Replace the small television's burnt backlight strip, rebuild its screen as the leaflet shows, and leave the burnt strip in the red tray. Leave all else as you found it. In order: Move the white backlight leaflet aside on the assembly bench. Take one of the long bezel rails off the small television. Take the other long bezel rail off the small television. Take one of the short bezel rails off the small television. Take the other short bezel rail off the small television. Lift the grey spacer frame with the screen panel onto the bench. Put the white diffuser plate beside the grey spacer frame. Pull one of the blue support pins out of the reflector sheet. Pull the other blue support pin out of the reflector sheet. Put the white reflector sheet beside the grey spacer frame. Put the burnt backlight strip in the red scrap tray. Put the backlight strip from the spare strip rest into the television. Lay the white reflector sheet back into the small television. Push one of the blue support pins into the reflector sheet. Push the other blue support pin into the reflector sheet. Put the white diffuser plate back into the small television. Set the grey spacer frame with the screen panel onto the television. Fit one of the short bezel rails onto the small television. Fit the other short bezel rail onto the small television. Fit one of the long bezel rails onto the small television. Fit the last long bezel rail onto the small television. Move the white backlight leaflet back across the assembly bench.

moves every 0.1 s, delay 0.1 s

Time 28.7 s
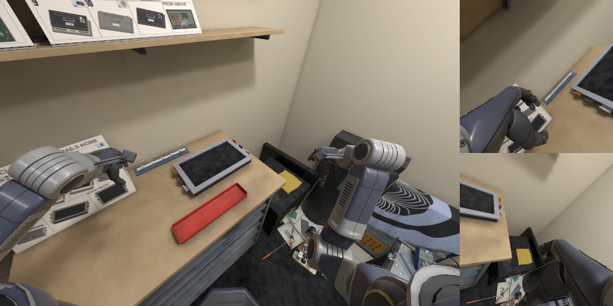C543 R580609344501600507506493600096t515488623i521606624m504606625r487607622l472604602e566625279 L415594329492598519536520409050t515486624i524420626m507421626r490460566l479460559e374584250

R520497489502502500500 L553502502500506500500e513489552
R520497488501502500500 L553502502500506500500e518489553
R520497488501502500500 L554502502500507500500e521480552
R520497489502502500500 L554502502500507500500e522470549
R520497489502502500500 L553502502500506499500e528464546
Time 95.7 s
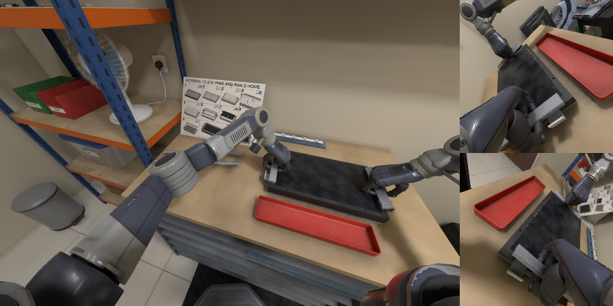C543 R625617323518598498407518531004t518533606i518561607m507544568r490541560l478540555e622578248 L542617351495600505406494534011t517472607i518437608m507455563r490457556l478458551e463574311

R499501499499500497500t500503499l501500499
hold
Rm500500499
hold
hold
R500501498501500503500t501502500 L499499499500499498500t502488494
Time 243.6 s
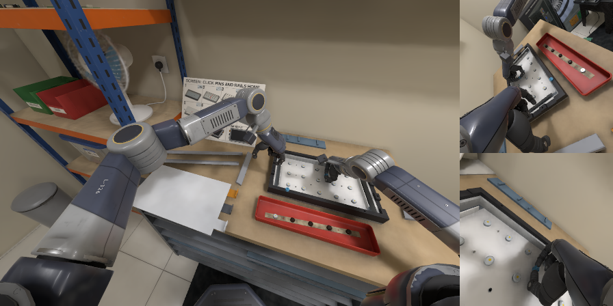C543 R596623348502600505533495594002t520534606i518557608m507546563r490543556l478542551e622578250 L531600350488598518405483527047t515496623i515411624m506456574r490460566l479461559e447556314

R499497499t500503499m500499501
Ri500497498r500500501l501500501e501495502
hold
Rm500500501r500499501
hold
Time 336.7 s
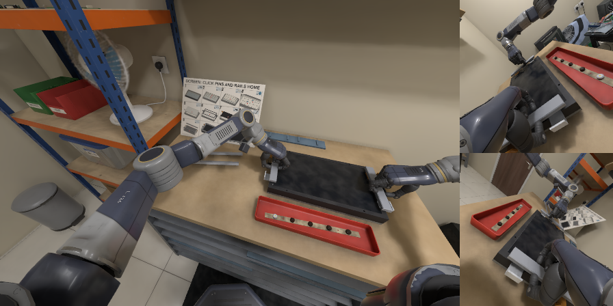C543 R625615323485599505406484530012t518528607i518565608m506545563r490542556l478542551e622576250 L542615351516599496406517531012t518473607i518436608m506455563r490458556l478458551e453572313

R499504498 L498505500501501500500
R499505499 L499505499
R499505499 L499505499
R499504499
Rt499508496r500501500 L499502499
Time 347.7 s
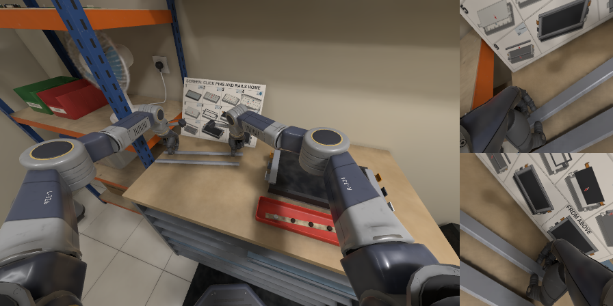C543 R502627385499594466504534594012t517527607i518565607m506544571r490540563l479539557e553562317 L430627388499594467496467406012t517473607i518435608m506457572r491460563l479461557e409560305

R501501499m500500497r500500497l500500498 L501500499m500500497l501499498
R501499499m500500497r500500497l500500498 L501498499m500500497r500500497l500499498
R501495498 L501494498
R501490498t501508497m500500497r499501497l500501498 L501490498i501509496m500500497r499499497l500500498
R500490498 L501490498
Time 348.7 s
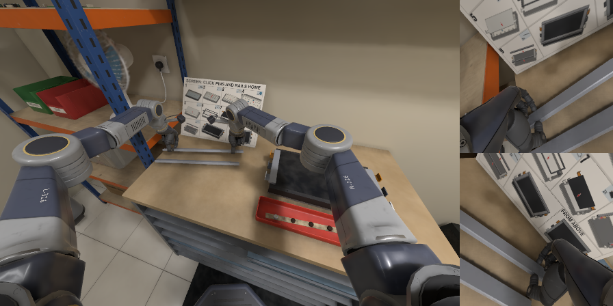C543 R502623385499594466504534594012t517528607i517565608m506545563r490542556l478542551e553560317 L430623388499594467496467406012t517472607i518436608m506456563r490459557l478458552e409557305

Lm500499500r500498499
hold
L501500499
hold
R501499499 L501499498
R501494498 L501494498
R502488498501500500500 L503488498
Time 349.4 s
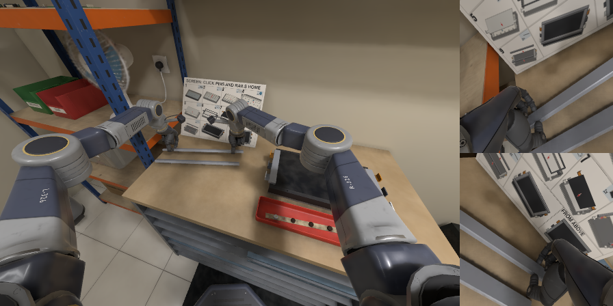C543 R502623385499594466504534594012t517528607i517565608m506545563r490543556l478542551e553560317 L430622388499594467496467406012t517472607i518436608m506455563r490457556l478458551e409557304

R510481496502500500500 L511481498501500500500
R520477494502501500500e521484497 L521477497502501500500
R533479492503502500500e534482493 L534479496504502500500
R544484489505503500500 L544484496505503500500
R549487488506503500500 L550487496505503500500e514488505
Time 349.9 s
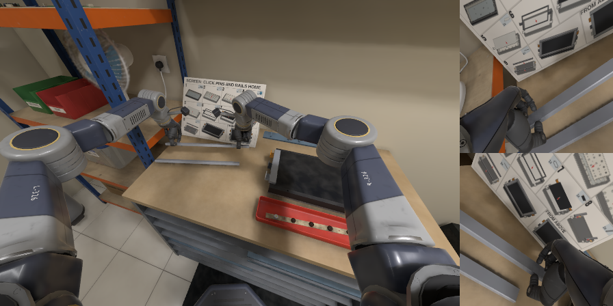C543 R510613383499595469506531595012t517528607i517565608m506545563r490543556l478542551e564552315 L438613387499595470495470405012t517472607i518436608m506455563r490457556l478458551e409551304

R550489488505503500500 L551488496505503500500e517489506
R550490487505503499500 L551490495505503499500e519490507
R550491487505503499500 L551491495506503499500
R549491488505503499500e537492474 L551491495506504499500
R550492488506503499500e535492471 L551492496506504499500
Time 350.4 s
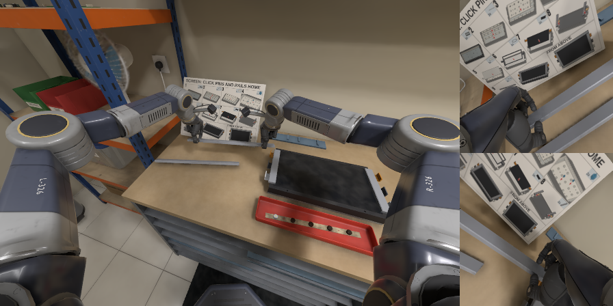C543 R536607377498598480512520597012t517528607i517565608m506545563r490543556l478542551e589547304 L465606386498598480489480403012t517472607i518436608m506455563r490457556l478458551e416545307

R550494487506503499500e534503471 L552494496506503499500
R550496487505504499500e533511470 L552496495506503499500
R549498487505504499500e530516470 L551497495506503499500
R549498488506503499500e527518469 L551498496506503498500
R549499488505503499500e524514467 L551500496506503498500
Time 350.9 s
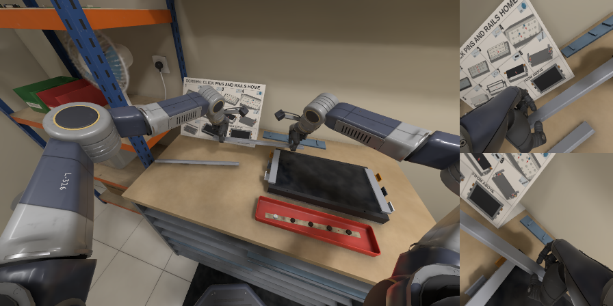C543 R564604371499600491519509598012t517528607i517565608m506545563r490543556l478542551e608549287 L493603385498600491482491402012t517472607i518436608m506455563r490457556l478458551e430543310

R549501488505503499500e520508467 L551502495506503499500
R548503488506503498500e517506467 L550503495506503499500
R548504487506503498500e515509467 L550504495506504498500
R548505487505503498500e512508469 L550505496506504498500
R548506488505504498500e510508469 L550505496506503498500
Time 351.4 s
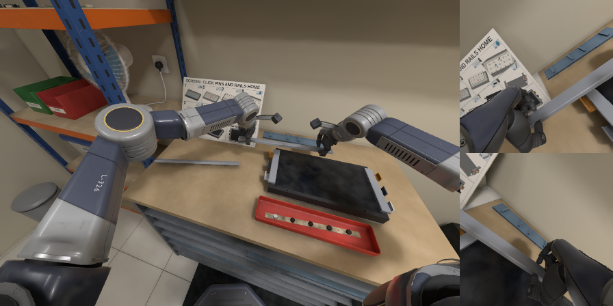C543 R591604366501600502524498597012t517528607i517565608m506545563r490543556l478542551e619555267 L522604383500600502476502403012t517472607i518436608m506455563r490457556l478458551e449545312

R548507488506504498500e508513471 L550507495506503498500
R547507488506503499500e506512473 L550508495506503498500
R546508488505503498500 L549509496506503498500
R542510489505503498500 L545510496505503498500
R533511492504502499500 L535511496504502498500
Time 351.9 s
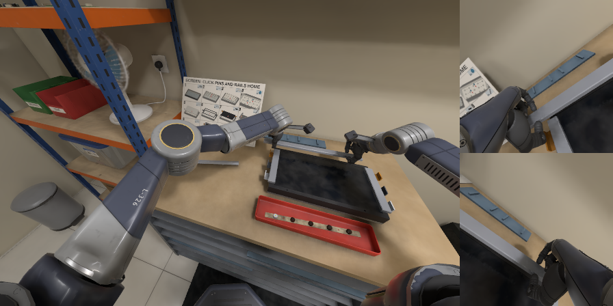C543 R618607360504599511530488595012t518528607i517565608m506545563r490543556l478542551e623560251 L549607382504599512470512405012t517472607i518436608m506455563r490457556l478458551e473553308

R522513494503501499500 L523513497503501499500
R509511497502501499500e500505495 L510511498
R501508498 L502508499
R498504499 L498504499501500500500
L498502498
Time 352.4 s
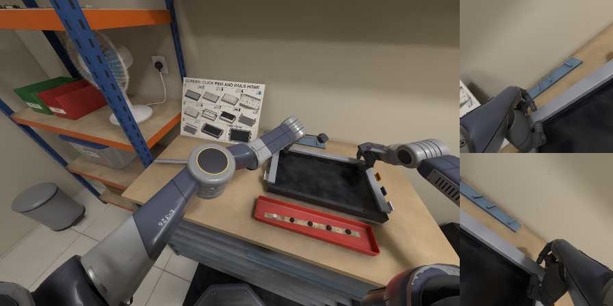C543 R629614358505599516532483593012t518528607i517565608m506545563r490543556l478542551e623566246 L561613382505599515468516407012t517472607i518436608m506455563r490457556l478458551e487561301

hold
hold
hold
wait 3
R497499499 L496500497
hold
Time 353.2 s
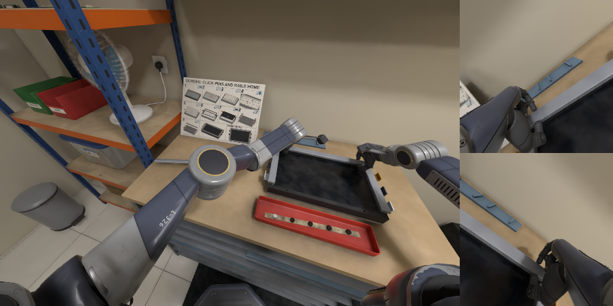C543 R629614358506599516532483593012t518528607i517565608m506545563r490543556l478542551e624566246 L561614382505599516468517407012t517472607i518436608m506455563r490457556l478458551e487561301

R497500500
hold
hold
R499501499 L498501497
R498502499 L498502496
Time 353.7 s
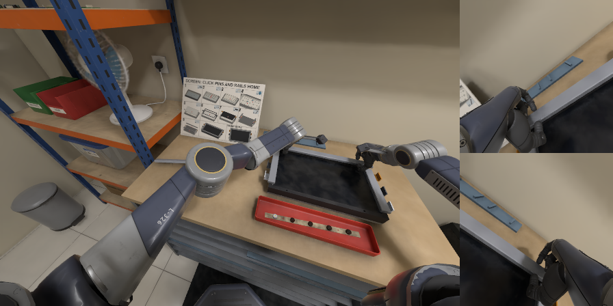C543 R628614358506599516532483593012t517528607i517565608m506545563r490543556l478542551e624566246 L560614382505599516468517407012t517472607i518436608m506455563r490457556l478458551e485561302

R498504499 L498503496501499499500
R498505499501499500500 L498505497
R499505499 L498505497
R499504499 L499505497
R498504499 L499504498
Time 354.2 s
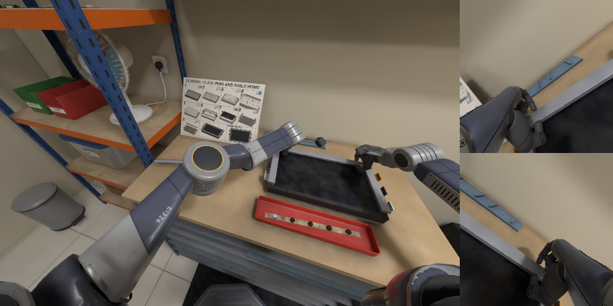C543 R628616358505598517531483593012t517528607i517565608m506545563r490543556l478542551e623568246 L560616381506598516469518407012t517472607i518436608m506455563r490457556l478458551e483561303

R498503499 L499503498
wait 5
Rt501513493i503487494m500500501r500499501 Lt502487494i502514493m500501501r500500501
Rt502520489i504480489 Lt503480490i504520488
R498503499t502522488i504479488 L498503498t503478489i504522487
R498505499t502523488i504478488 L498505498t503477488i505523486r499500500
R498507498m500500499r499501499 L498508498m500499499
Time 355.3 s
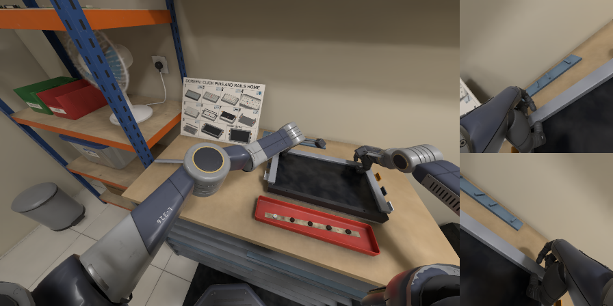C543 R628617358505598517532482593012t518528607i518565608m506545564r490542556l478542551e623569246 L560617381506598517469518407012t517472607i517435608m506456564r490457557l478458551e484562303

R498510498 L498510497r500500499
R499512498 L498512497
R498513498 L498513497
hold
R498513498498500500500
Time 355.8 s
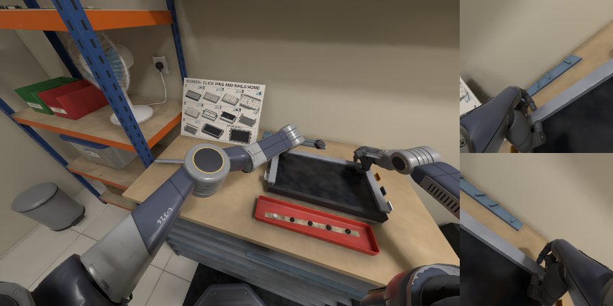C543 R628617359506598518531481593012t517528606i517566608m506545563r489543556l478542551e624570247 L561617382507598518469519407012t517472606i518435608m506455563r490457556l478458551e484562304

hold
hold
R499510498t502518492i504480490 L498509498t503482492i504520489
R499506499t502515493i504483491 L499506499t502485493i503518491
R499503499t502513494i503485493 L498503499t502487494i503516492
R498500500t501512495i502486494 L498500499t502488495i503514493
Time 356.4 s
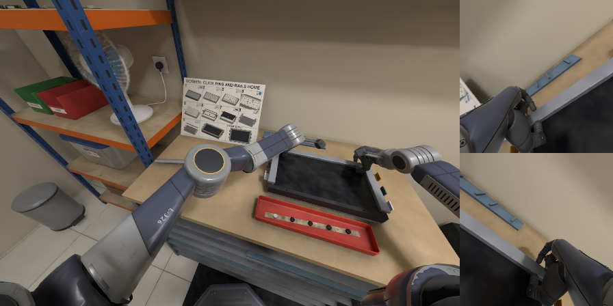C543 R629617358506598517532482593012t519528606i520565608m506545563r489543556l478542551e624569247 L561617381506598517469518407012t517472607i517435608m506455563r490457556l478458551e484562303

R497498500t500511496i500488495 L498498499t502489496i502513494
Rt500510496i501489495 Lt502490496
Lt502491496i502512495
R498500499t500507497i500492497 L498500498t501493497i501509496
Rt500502499i500497499 Lt500497499i500503499
Rt500499500i500501500 Lt500501500i500499500
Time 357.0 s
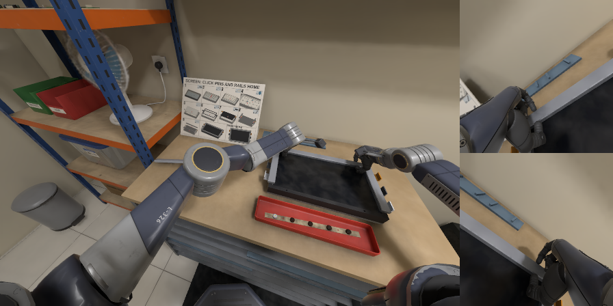C543 R628617358506598516531483593012t517528607i518565608m506545563r489543556l478542551e623569246 L560617381506598516469517407012t517472607i517436609m506455563r490457556l478458551e483562303

Rt501498500i501502500 Lt500502500i500497500
Rt500496500i500504500 Lt500504501i500496500
Rt500495500i500505500 Lt499506500i499494499m500500501r500500501l500500501
Ri499506499m500499505r500498503l501498502 Lt500504499i499495499m500501505r500500503l500501501
Ri499504499m500499506l501497503 Lm500502507r500501503l501502505
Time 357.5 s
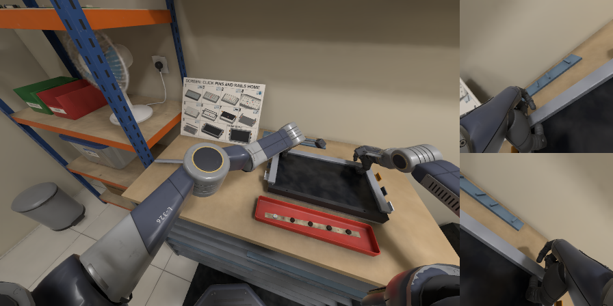C543 R628617358506598517531482593019t517523607i518569609m506545563r489543556l478542551e623569246 L560617381506598516469517407020t516477607i517430608m506455563r490457557l478458552e484562303

Rt499498499m500500506r500498507l501498504 Lm500502508r500502506l500501503
Rm500500506r500499504 Lm500500506r500501504l500501502
R499500499m500500505l500501504 L498500499m500500504r500500504l501502503
R498496499m500499504r500500502e500494503 L498495499r500500502
R496490499l500500504e501489501 L496490498m500500501r500500502
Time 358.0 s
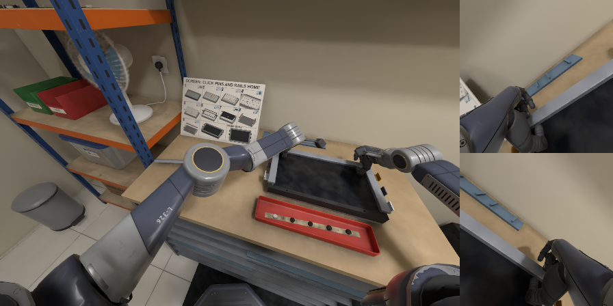C543 R628617358506598516531483593022t516521606i517572608m506544573r490540562l479540557e623569246 L560617381506598516469517407021t517478606i517428608m506457573r490459563l479461557e484562303

R488486500499499500500t500501501m500500501r500500502l500500502 L488484497499500501500m500500501r500500502l500500501e488484506
R477485501498499501500t501503500i500498500r500500503l501499501 L478482498498499501500t500499500i500501500r500501502l500499502
R464487503497498501500t500502500i500497499r500500502 L467483499497498501500t500497500i500503499m500500499r500501501l500499501
R454494504496498501500t500502500i500498500 L458492498496498501500t500498500i500502500m500500501l500499501
R450496505495498501500t500502499i500498499e497489523 L454495498495497501500t500497499i500503499m500500499
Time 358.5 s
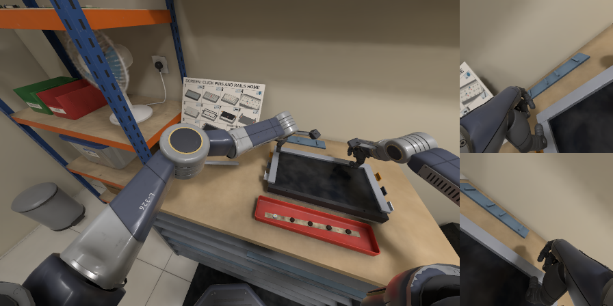C543 R616610359504599513529486595019t517523606i517570607m506544574r490540566l479539559e623563249 L549609381504599513471514405019t517477606i517430608m506457574r490460566l479461559e473553308

R449498505495497501500t500501500i500500501e495488528 L453498498494497501500t500501500i500500501m500500501
R448499504495497501500t500501500i500498500e494492529 L453499497494498501500t500501500i500499500
R448499504495497502500t500499501i500500501e491493533 L452500498495498502500i500499500
R449498505495497502500e489490534 L451501498495497502500
R449500505495497501500i500501500 L451502498494497501500e464493499
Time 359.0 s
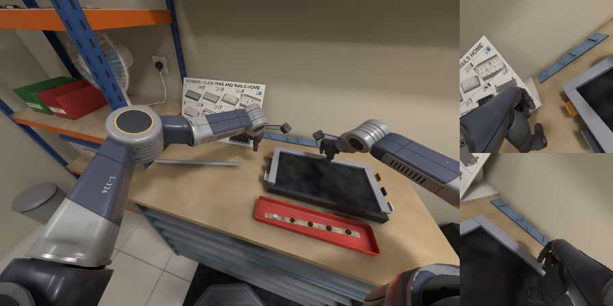C543 R589609362501600504525496597017t517524606i517569608m506544574r490540566l479539559e621559263 L524608380501600505475505403018t517477606i517430608m506457574r490460566l479461559e451546312

R448500505495497501500 L451502498494497501500e465493497
R448500505494497501500 L450502498495497502500e466495496
R449500505494498501500 L449503498494497502500e467498495
R449501505495498501500 L449503498494498501500e466499493
R450501505495497501500 L449503498494497501500e468500492
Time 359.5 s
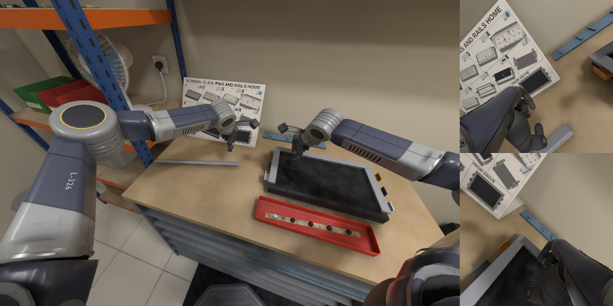C543 R561609365499600494520507598018t517524607i517570608m506544574r490540566l479539559e612555282 L497609379499600494481494402019t517477606i517430608m506457575r490460566l479461559e431543310

R450502505494497501500 L448503498494497501500e470500491
R451503506494497501500 L448504498494497501500e471502490
R452503506495497501500 L448504499495497501500e472503489
R454503505495497501500 L449505498495497501500e475505490
R455504505495497501500 L449504498494497501500e477504489
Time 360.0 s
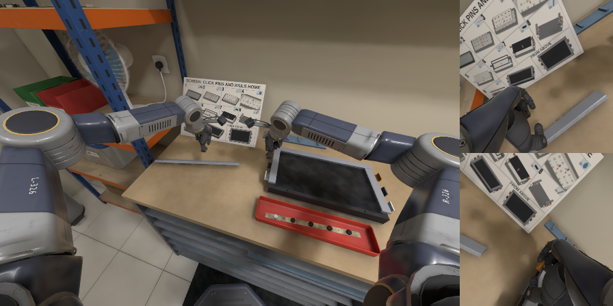C543 R535610368498598483515517597018t517524607i517570608m506544574r490540566l479539559e596554300 L470611378498599484486484402019t517477606i517430608m506457575r490460566l479461559e414543305

R455505505495497501500 L448504498494497501500e479505489
R455506505495497501500 L448505498494497501500e481505489
R456506506495497501500 L449505498494497501500e484507491
R458506506495497501500 L450504498495497501500e486507492
R461507504495497501500 L453506498495498500500e488508493
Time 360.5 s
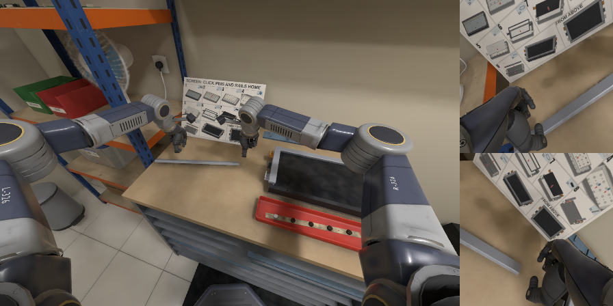C543 R510613371498596472509528596018t517524607i517570608m506544574r490540566l479539559e576556312 L442613377498596473492473404019t517477606i517430608m506457575r490460566l479461559e402545298

R465510502496498500500 L458509497495498500500e491509495
R475515499497498500500 L470514495497498501500
R486519496 L482518493498499501500
R495516496 L494516494
R499512496 L499511495
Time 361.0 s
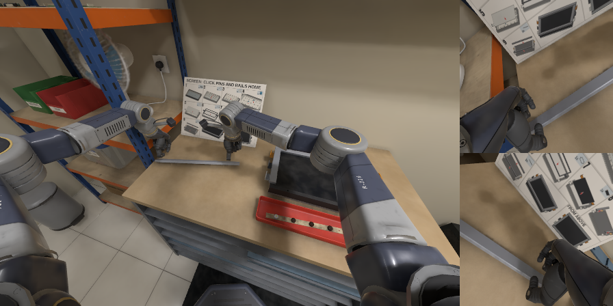C543 R496620371499594466505534594018t517524607i517570608m506544574r490540566l479539559e561560316 L425619375498594466495466406019t517477606i517430608m506457575r490460566l479461559e396550295

R501506497 L501506497
hold
hold
R501501499
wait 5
R503501499 L503501499
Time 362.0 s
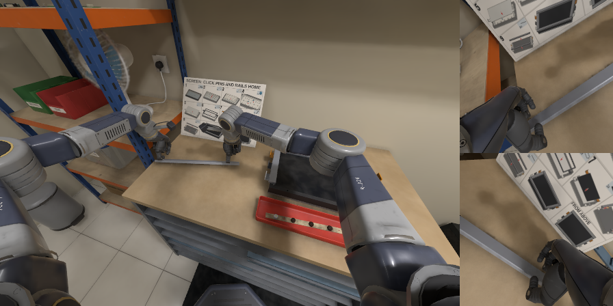C543 R496622371499594467505533594018t517524607i517570608m506544574r490540566l479539559e561562316 L425622374498594466495466406019t517477606i517430608m506457575r490460566l479461559e395551294

L503501500
hold
L501500499
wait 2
R501502498 L501502498
R501505497499500501500 L501505498
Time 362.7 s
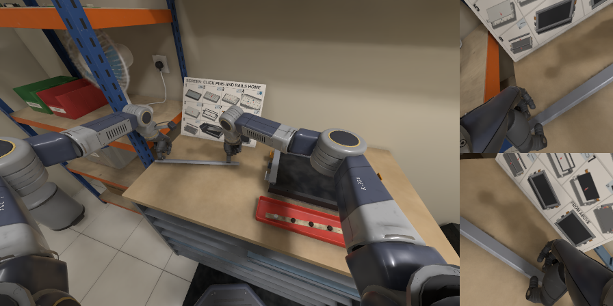C543 R497622371499594467505533594018t517524607i517570608m506544574r490540566l479539559e561562316 L425622374498594466495466406019t517477606i517430608m506457575r490460566l479461559e395552295

R501508496 L500508497
R500510496 L500510496
R500510496 L501510496
R501508496 L501507497
L500504498
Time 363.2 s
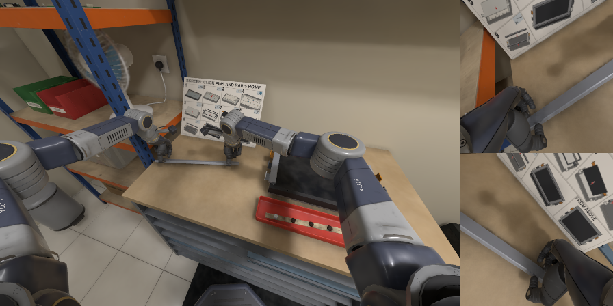C543 R496626369498594466505534594018t517524607i517570608m506544574r490540566l479539559e562564316 L425626373498594466495466406019t517477606i517430608m506457575r490460566l479461559e395554294

R501502498
hold
Rt501505500i500496501 Lt501495500i501505500
hold
Ri501495500 Li500505500
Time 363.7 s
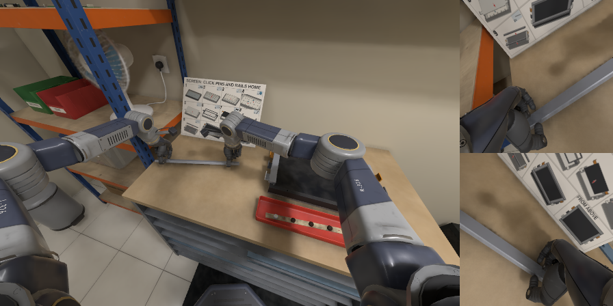C543 R496627369498594466505534594015t517526607i517568608m506544574r490540566l479539559e562565316 L425627373498594466495466406015t517475606i517432608m506457575r490460566l479461559e394554294

Rt500502500i501495500 Lt500498500i500505500
Rt499497499i500499499 L501500499t499503500i500502500
Rt500501498i501497498m500500499r500500499l500500499 Lt500500499i501502499m500500499
Rt500505497i501495497m500500497r500500497l500500497 Lt500496498i501504497m500500497r500500497l500500498
Rt501504499 Lt501491497i501508496l501500497
Rt500504499i500495499m500500497r500500497 Li501508497m500500497r500500497
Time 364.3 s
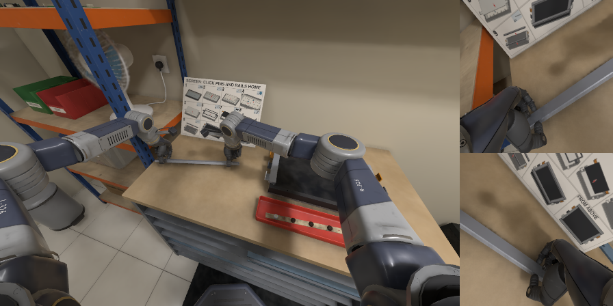C543 R497627369498594466505534594012t517527606i518565607m506544573r490540565l479539558e562565316 L425627373498594466495466406012t517473606i518436607m506457573r490460565l479461559e394554294

Rt500505498i501494498m500500497r500500497l501501498 Lm500500497r500500497l501499497
Ri501493498m500500497l501501498 Lt501493497i502509496m500500497r500500497
R501500499t500506497i501492497m500500497r500500497l501501498 L501499499m500500497r500500497l500500498
R501498499m500500497l500500498 L501497499m500500497r500500497l500500498e503494502
R501493499m500500497r500501497l500500498 L501492499
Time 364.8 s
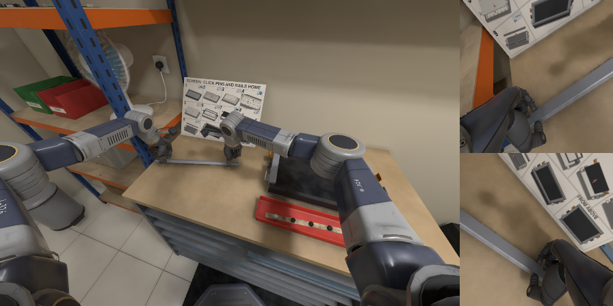C543 R497627369498594466505534594012t517528606i518565607m506544568r490540560l479540555e562565316 L425626373498594466495466406012t517472607i518435608m506457568r491460560l479460555e394554294

R502487497 L503487497m500500497r500499498l500499498
R507486493m500500497r500501498l500501498 L507486492
R512486488e515489497 L512486488e499495499
R517487485 L517488484m500499498r499499499l500499499e499487496
R518489483m500501499r500501499l500501499 L519489483e500485496
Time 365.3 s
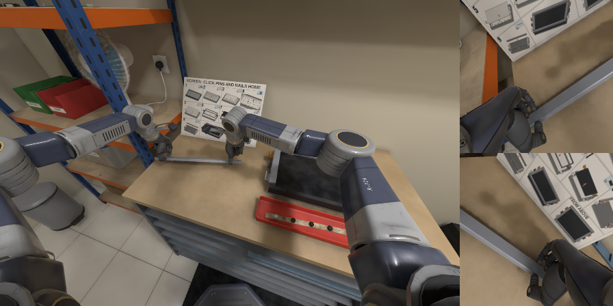C543 R499620366498594466505534594012t517528607i517565608m506544564r490541557l478541552e566561315 L428620371498594466495466406011t517472607i518435608m506456565r491459558l479459552e394549293

R515492486 L515492486
R510495490 L510495490m500499499r500499499
R505498495r499501499 L505497495
R501500498
hold
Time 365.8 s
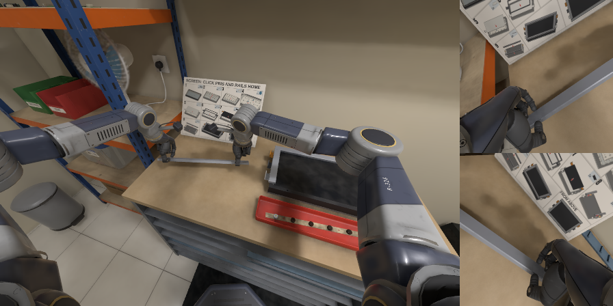C543 R505616360498594466505534594012t517528607i517565608m506545563r490542556l478542551e574558313 L434616365498594467495467406012t517472607i518435608m506455563r490458556l478458551e393544291

hold
hold
hold
R501497499e498496501 L501497499e501496502
R500491499e498490501 L501491499e502490502
R500485499e498484501 L501485499e502484502
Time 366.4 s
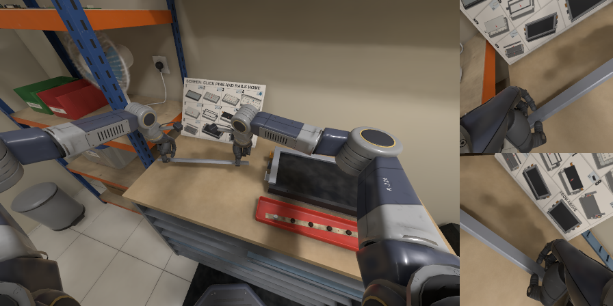C543 R506617360498594466505534594012t517528607i517565608m506545563r489543556l478542551e574560313 L434616365498594466495466406012t517472607i518435608m506455563r490458556l478458551e393545291

R500480499e498480501 L501480498e501481501
R501474499e499476500 L501474498e501477501
R500474498e499476500 L501474499e502477501
R500477499e498479501 L501477499e502479502
R501480499e498480501 L501480499e501481502
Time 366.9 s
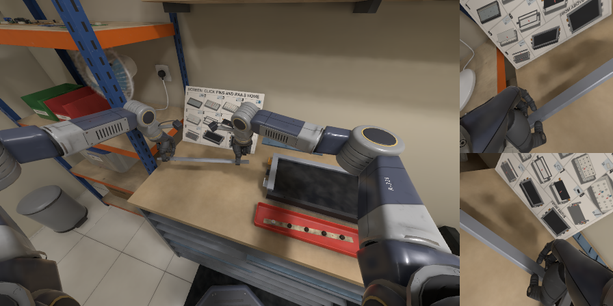C543 R505615360498594466505534594012t517528607i517565608m506545563r489543556l478542551e575559313 L434614365498594466495466406012t517472607i518435608m506455563r490458556l478458551e393545290

R501479499e498478501 L501479499e501479502
R500479499e498477501 L501478499e502478502
R500480499e498478501 L501479499e502479502
R501479499e498479501 L501479499e502479502
R501479499e499479500 L501480499e502480502
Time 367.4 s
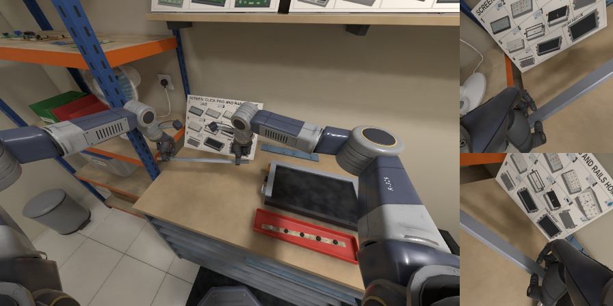C543 R506615360498594466505534594012t517528607i517565608m506545563r489543556l478542551e574559313 L434615365498594466495466406012t517472607i518435608m506455563r490458556l478458551e393545290

R500481499e498481501 L501481499e501481502
R500480498e498480501 L500479498e501480502
R500479498e498478501 L500479498e501479502
R501481499e499478500 L501481499e502479502
R501486499e498481501 L501485499e502482503
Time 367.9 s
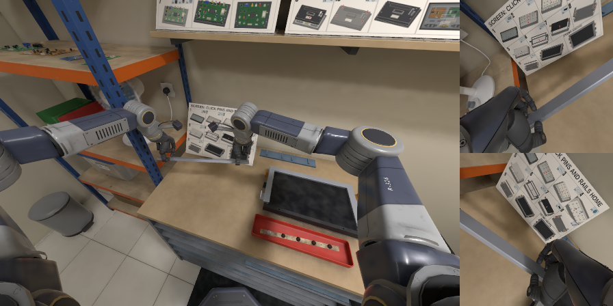C543 R505615360498594466505534594012t517528607i517565608m506545563r489543556l478542551e574559313 L434615365498594466495466406012t517472607i518435608m506455563r490458556l478458551e393545290

R501491499e498488501 L501491499e502488503
hold
hold
hold
hold
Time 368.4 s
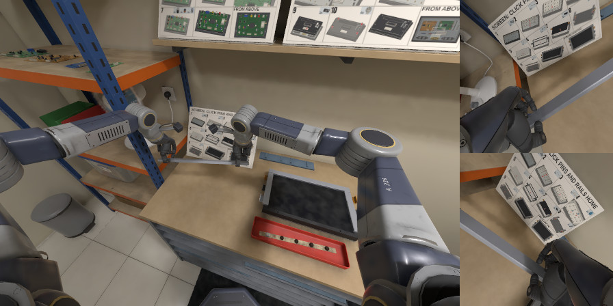C543 R506617360498594466505534594012t517528607i517565608m506545563r489543556l478542551e574559313 L434617365498594466495466406012t517472607i518435608m506455563r490458556l478458551e393545291

hold
L501499498
Le499509502
Le496518501
Le497516501
hold
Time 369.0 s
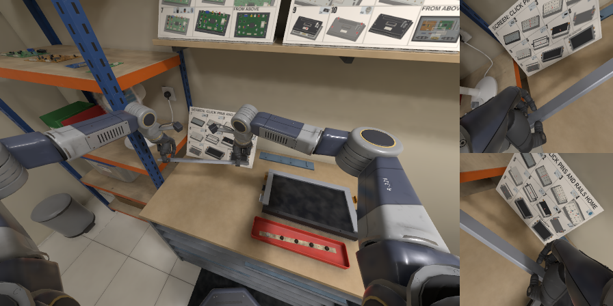C543 R506617360498594466505534594012t517528607i517565608m506545563r489543556l478542551e574559313 L434616365498594466495466406012t517472607i518435608m506455563r490458556l478458551e392548290

hold
hold
B500500498
B500501491
B499502482
B499504472
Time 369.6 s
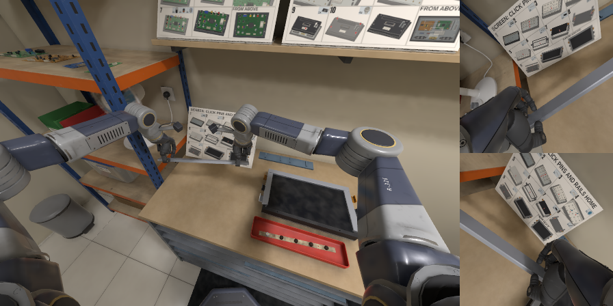C543 R506617360498594466505534594012t517528607i517565608m506545563r489543556l478542551e575559313 L434616365498594466495466406012t517472607i518435608m506455563r490458556l478458551e391550290

B499505463
B499506454
B499506446
B499507439
B498508433
